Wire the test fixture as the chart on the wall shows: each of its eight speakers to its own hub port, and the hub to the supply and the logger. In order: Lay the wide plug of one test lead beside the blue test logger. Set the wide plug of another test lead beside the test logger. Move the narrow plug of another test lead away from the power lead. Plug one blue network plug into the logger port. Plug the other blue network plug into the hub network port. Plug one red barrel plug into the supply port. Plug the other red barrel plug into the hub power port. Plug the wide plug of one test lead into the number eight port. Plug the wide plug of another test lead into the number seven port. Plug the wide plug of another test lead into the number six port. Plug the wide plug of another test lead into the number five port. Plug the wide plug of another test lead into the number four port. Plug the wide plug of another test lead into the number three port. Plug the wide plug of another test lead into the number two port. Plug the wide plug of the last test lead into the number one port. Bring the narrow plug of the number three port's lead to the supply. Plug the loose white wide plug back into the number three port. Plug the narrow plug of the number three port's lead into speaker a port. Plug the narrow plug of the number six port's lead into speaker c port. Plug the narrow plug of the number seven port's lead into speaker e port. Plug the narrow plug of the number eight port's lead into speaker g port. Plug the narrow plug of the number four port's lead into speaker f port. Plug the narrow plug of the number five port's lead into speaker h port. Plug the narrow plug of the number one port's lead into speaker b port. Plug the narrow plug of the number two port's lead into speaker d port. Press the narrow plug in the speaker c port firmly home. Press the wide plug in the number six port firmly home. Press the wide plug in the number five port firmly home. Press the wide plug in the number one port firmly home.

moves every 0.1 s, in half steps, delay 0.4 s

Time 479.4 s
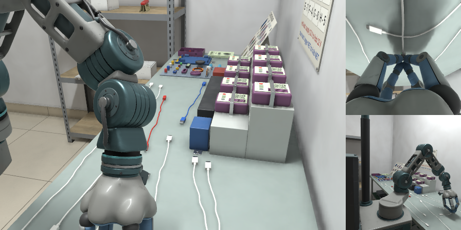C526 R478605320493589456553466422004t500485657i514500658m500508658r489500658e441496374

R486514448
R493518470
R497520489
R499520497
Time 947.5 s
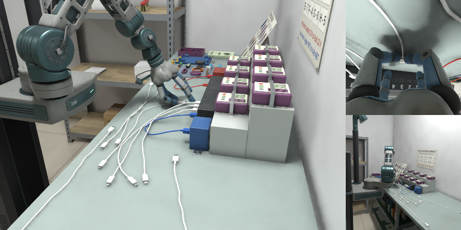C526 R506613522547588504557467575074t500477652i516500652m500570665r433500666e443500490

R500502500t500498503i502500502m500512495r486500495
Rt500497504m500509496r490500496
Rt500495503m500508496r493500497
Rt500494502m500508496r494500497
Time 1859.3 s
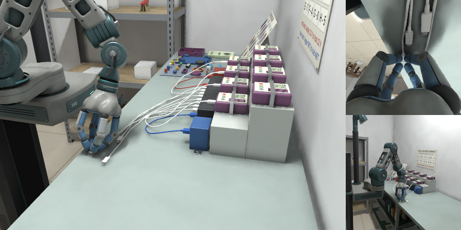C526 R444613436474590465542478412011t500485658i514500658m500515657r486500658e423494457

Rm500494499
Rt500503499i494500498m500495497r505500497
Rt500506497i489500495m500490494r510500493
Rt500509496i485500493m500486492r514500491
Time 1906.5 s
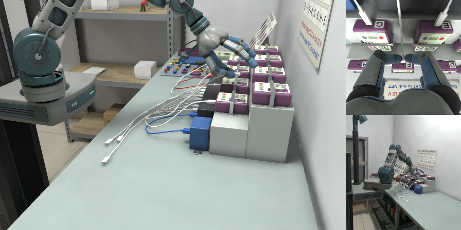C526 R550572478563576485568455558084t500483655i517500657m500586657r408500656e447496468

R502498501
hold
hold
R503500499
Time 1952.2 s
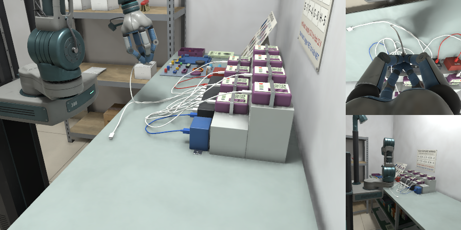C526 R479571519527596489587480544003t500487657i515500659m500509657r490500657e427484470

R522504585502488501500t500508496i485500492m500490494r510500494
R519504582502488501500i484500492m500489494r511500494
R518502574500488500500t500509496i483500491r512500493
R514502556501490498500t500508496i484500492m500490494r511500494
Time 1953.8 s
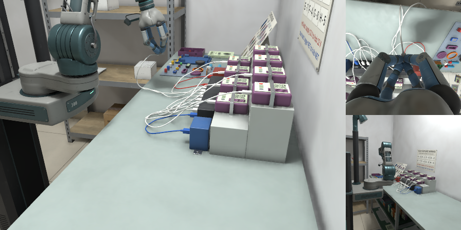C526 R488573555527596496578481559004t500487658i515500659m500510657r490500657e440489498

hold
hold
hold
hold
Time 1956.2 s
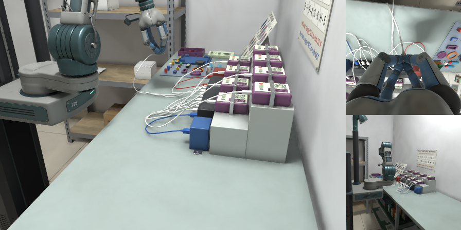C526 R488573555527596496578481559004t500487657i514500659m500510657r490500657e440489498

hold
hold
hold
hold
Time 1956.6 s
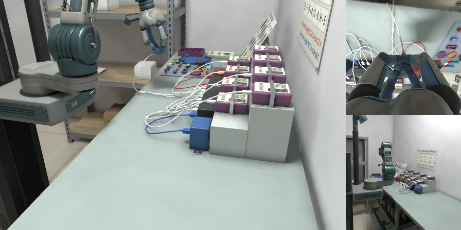C526 R488573555527596496578481559004t500487657i514500659m500510657r490500657e440489498

hold
hold
hold
hold
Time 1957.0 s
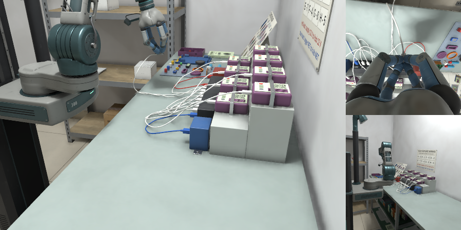C526 R488573555527596496578481559004t500487657i514500658m500510657r490500657e440489498

hold
hold
hold
hold
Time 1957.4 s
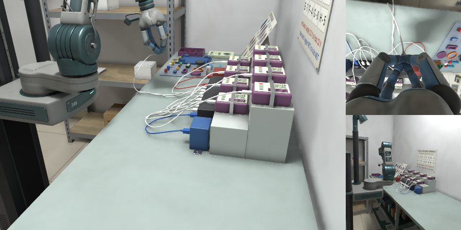C526 R488573555527596496578481559004t500487657i514500658m500510657r490500657e440489498

hold
hold
hold
hold
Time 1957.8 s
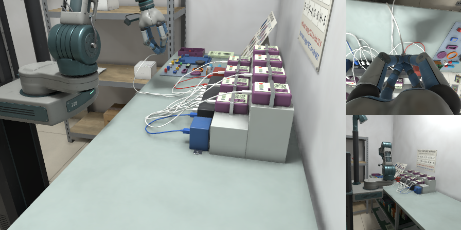C526 R488573555527596496578481559004t500487657i514500658m500510657r490500657e440489498

hold
hold
hold
R501500498
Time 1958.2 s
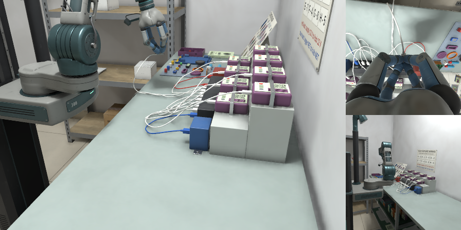C526 R488573555527596496578481559004t500487657i513500658m500510657r490500657e440489498

R505502487
R507502472499504502500
R513504448501506503500
R520508430500508504500
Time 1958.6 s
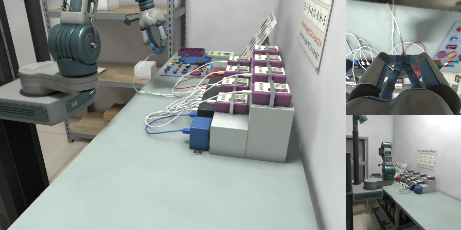C526 R488573555527596496578481559004t500487657i513500658m500510657r490500657e440489498

R527510422502510505500
R536514424502508505500
R551518432501506507500
R563518442501504507500
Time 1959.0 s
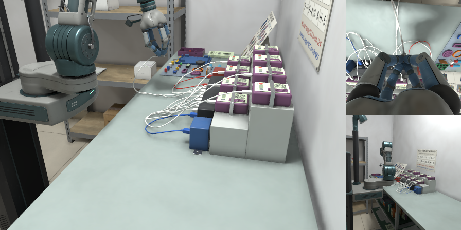C526 R491574545525597495581482556004t500487657i513500658m500510657r490500657e439488492

R574522452503502508500e539520493
R576522460503500508500e546526499
R578524466502500505500
R578526475502500505500
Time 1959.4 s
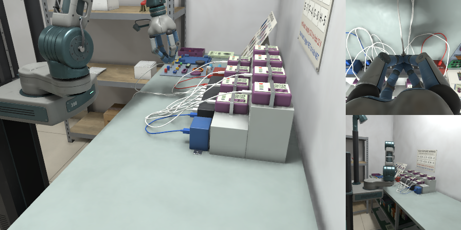C526 R499577532521598494584485552004t500487657i513500658m500510657r490500657e441488486

R573530481t500505498i491500496m500494497
R567532483501500503500i490500495m500492496r508500496
R556534486t500507497i489500494r509500495
R546536490t500506497i490500495r508500496
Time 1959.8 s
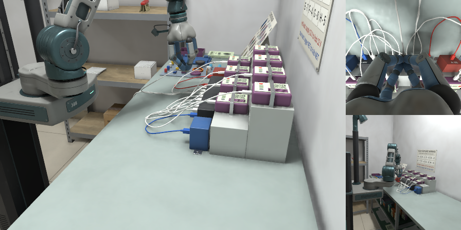C526 R515582524515599495585489552004t500487657i513500658m500510657r490500657e450493486

R530532493i489500495m500491496r509500496
R518526496t500507497i487500494m500490495r510500495
R508518497i489500495m500491496r509500496
R501512498t500504498i492500496m500495497r506500497
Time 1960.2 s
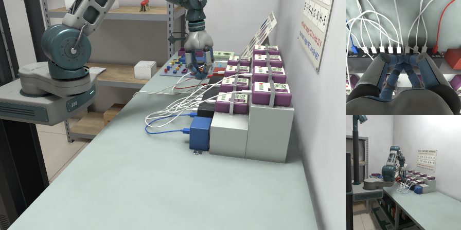C526 R530590520513599496585491552004t500487658i514500658m500510657r490500657e464500489

R500508500
R500506500
R500506500t500505498i491500496m500494497
Rt500506497i490500495m500493496r508500496
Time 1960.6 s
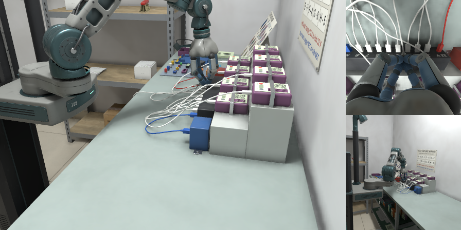C526 R532595520513599496585491552004t500488658i514500659m500510657r490500658e466502489

Rt500507497i489500494m500491496r509500495
Rt500508496i487500493m500490495r510500494
Ri486500493m500489495r511500494
Rt500509495i485500492m500488494r512500493
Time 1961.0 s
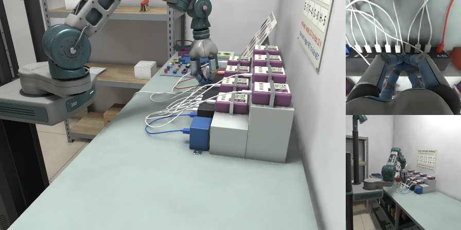C526 R532595520514599496585490552004t500487658i514500659m500510657r490500658e466502489

hold
hold
hold
hold
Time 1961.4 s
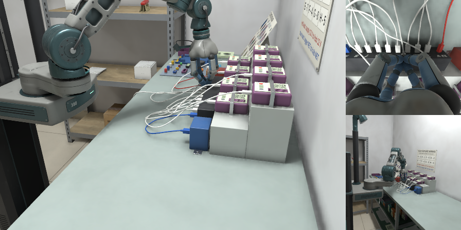C526 R532595520514599496585490552004t500487658i514500658m500510657r490500657e466502489

hold
Rt500497499i502500500
hold
hold
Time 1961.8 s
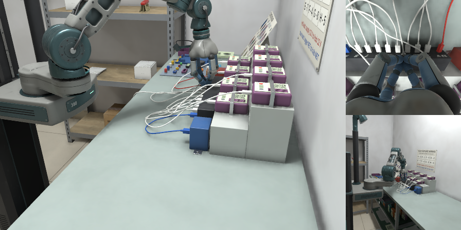C526 R532595520514599496585490552004t500487658i514500659m500510657r490500657e466502489

Rt500497500i502500500
Rt500497500i502500500
Ri502500500
Rt500496500i502500500
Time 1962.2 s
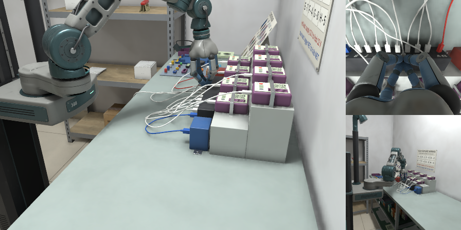C526 R532595520514599496585490552006t500485657i514500658m500509657r490500657e466502489

Rt500496500i502500500
Rt500495501i502500500
Rt500495501i502500500
Rt500495501i502500500
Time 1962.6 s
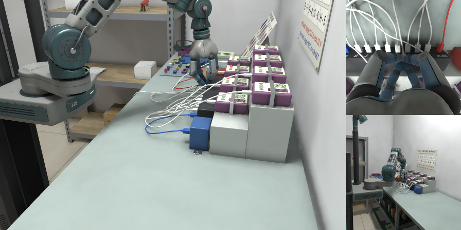C526 R532595520514599496585490552010t500481657i515500657m500509657r490500657e466502489

Ri503500500
Rt500497500
Ri502500500
Ri502500500
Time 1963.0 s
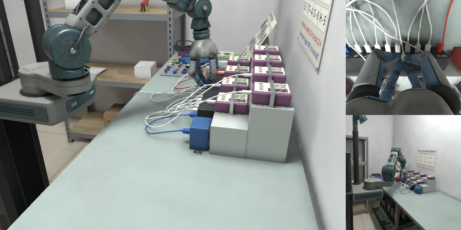C526 R532595520514599496585490552016t500474658i517500657m500509657r490500657e466502489

Ri502500500
Ri502500500
Ri502500500
Ri502500500
Ri502500500
Ri502500500
Ri502500500
Ri502500500
Ri503500500
Ri503500500
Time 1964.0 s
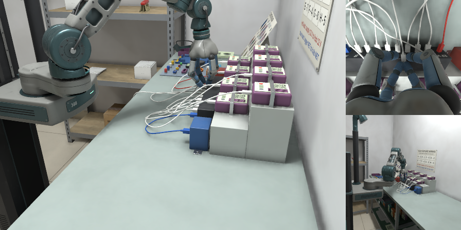C526 R532595520514599496585490552019t500471658i525500657m500509657r490500657e466502489

Ri503500501
R497504501499500497500i502500501
R497506501498500490500i501500500
R496508500494500481500
R493510501491500473500
R493510501491500469500m500489494
R493510501490500466500
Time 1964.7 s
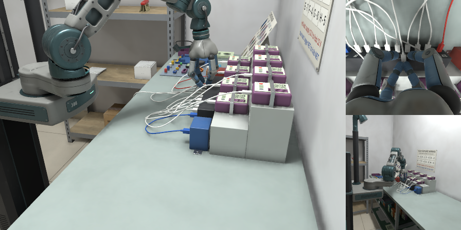C526 R532595520517598496585487552019t500471658i528500658m500509657r490500657e464502489

R496510500490500466500
R495506502491500469500
R497506501492500476500
R498504499495500484500
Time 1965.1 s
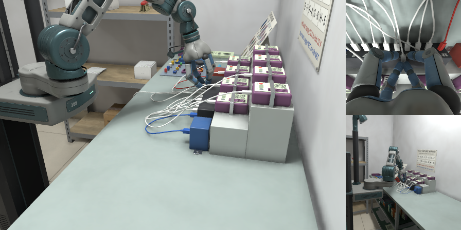C526 R532596520538592490580472553019t500471658i528500657m500509657r490500657e457499491

R498504499497500492500
hold
R500502500
hold
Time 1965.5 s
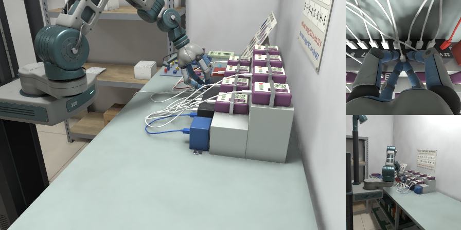C526 R532597520554583486574461555019t500471658i528500657m500509657r490500657e453499495

hold
R500502500500496500500
R500502500500490500500
R501502498500488500500
R501502498500490500500
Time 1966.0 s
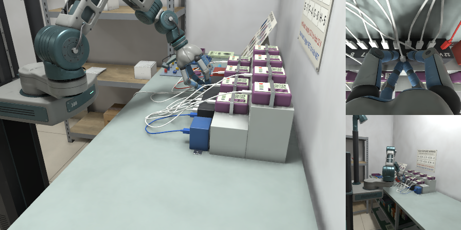C526 R531597520556582486573460555019t500471658i528500657m500509657r490500657e453500495

R500502500
hold
hold
Rt500506500i495500500m500496501r504500501
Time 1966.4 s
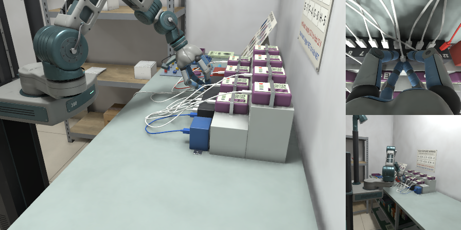C526 R532597520557582490569460560019t500471658i528500657m500509657r490500657e452499493

Rm500497501r503500501
Rt500506500i495500500m500497500r504500500
Rt500506500i495500500r504500498
Rt500501500i495500500
Ri495500500
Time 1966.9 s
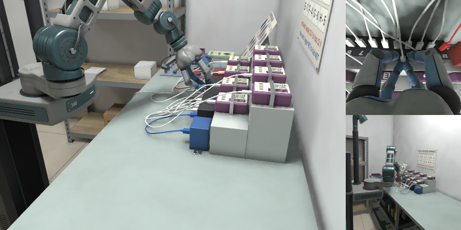C526 R531596520557582490569459560015t500476658i525500658m500510659r489500659e452499493

Rt500504499i497500499m500494497r506500497
Rt500509497i493500496m500488494r512500494
Rt500508497
Rt500507497i492500496m500486493r514500493
Rt500508496i491500495m500485492r515500492
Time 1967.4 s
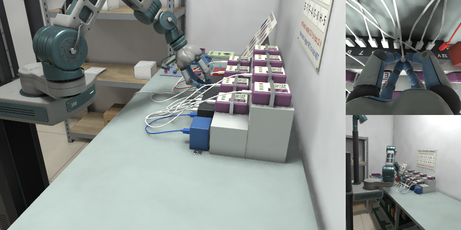C526 R531596520557582490569459560013t500478658i520500658m500510659r489500659e452499493

Ri490500495m500484491r516500491
Rt500509496i489500495m500483491r517500491
Ri488500494m500482490r518500490
Rt500510495i486500493m500481489r519500489
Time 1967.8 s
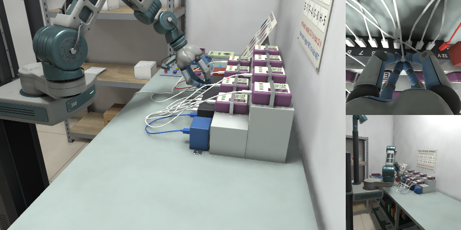C526 R532596520557582490569459560010t500480658i519500657m500510659r490500659e452499493

Rt500511495i485500493m500480488r520500488
Rt500512494i484500492m500479487r521500487
Ri483500491m500478486r522500486
Rt500513494i482500491m500477486r523500486
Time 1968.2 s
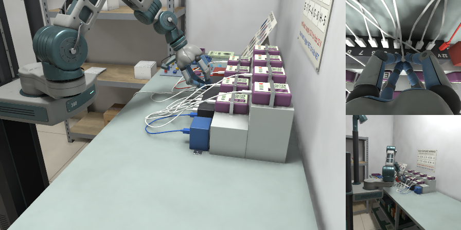C526 R532596520557582490569459560009t500481657i519500657m500509659r490500659e452499493

R497504501t500514493i481500490m500476485r524500485
Ri480500489m500475484r525500484
Rt500515492i479500488m500474483r526500483
Rt500516492i478500488m500473482r527500482
Ri477499487m500471481r528500481
Rt500517491i476499486m500471480r529500480
Rt500518491i475499485m500470479r530500479
Rt500518490i474499484m500469478r531500478
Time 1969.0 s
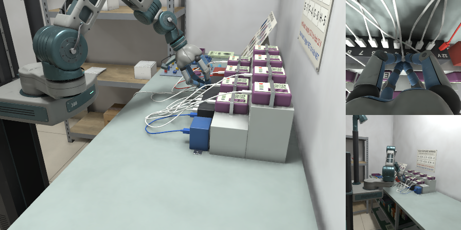C526 R531596520557581490569459560008t500482657i518500656m500509658r491500658e452499493

Rt500519490i473499484m500468477r532500477
Rt500520489i472499483m500467476r533500476
Ri471499482m500466475r534500475
Rt500521488i470499481m500465474r535500474
Ri469499480m500464473r536500473
Rt500522487i469499479m500463472r537500472
Rt500521488i468500478m500482487r518500487
Rm500508500r492500500
hold
Rm500519507r481500507
Rm500519506r481500506
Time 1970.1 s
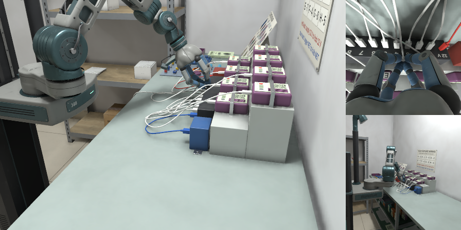C526 R531596520557581490569459560007t500482657i518500656m500508658r491500658e452499493

Rm500519505r481500505
Rm500520504r480500504
Rm500520503r480500503
Rm500520502r480500502
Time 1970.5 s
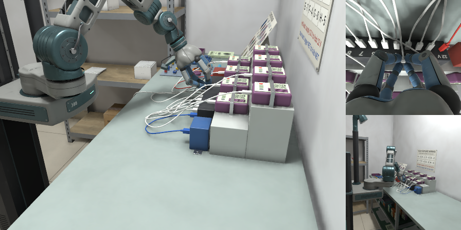C526 R531597520557582490569460560016t500482657i517500656m500518660r482500660e452499493

Rm500521500r479500500
Rm500521499r479500499
hold
hold
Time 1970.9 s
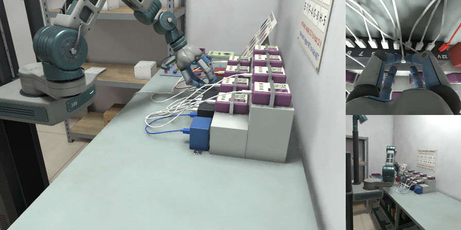C526 R531597520557582490569460560044t500482657i517500656m500546667r454500667e452499493

R497498501
R493494501
R486486502e484498492
R479478505
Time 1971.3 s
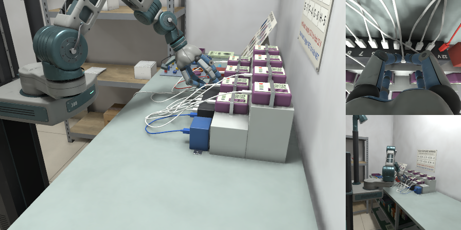C526 R531597520557582490569460560066t500482657i517500656m500567666r432500666e452499493

R474464507
R474450507
R478434507
R485424508
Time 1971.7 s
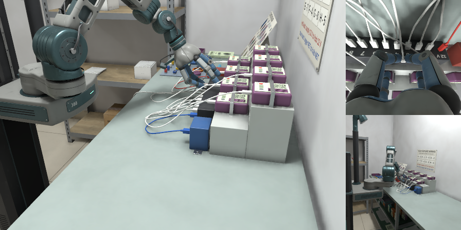C526 R530596520557582490569460560068t500482657i517500656m500569666r431500666e450498492

R503432520
R527448532499502497500
R552468547498504495500
R570482561496506494500
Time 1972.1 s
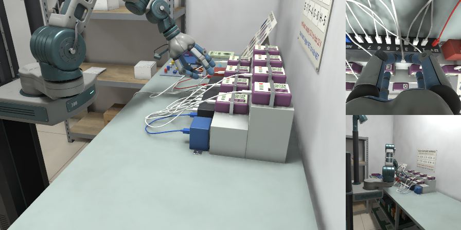C526 R524585522557582490569459560068t500482657i517500656m500569666r431500666e444494489

R580492568497506492500
R583494570498506490500
R584494568498506490500
R583494567498506490500
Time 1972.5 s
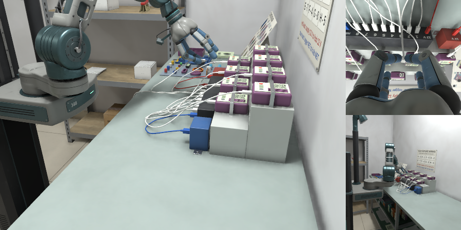C526 R531573530558580489569458559068t500482657i517500656m500569666r431500666e449494496

R578498558500506491500
R568500542499504493500
R552500522
R534500508500500496500
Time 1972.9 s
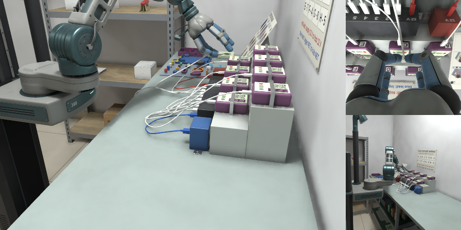C526 R549572544561577485570456557068t500482657i517500656m500569666r431500666e461503514

R515500501
R505500498
hold
hold
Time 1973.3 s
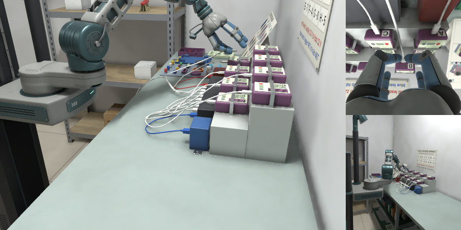C526 R562572552563575482570454555068t500482657i517500656m500569666r431500666e469509523

hold
Rm500507497r493500497
hold
Rm500507497r493500497
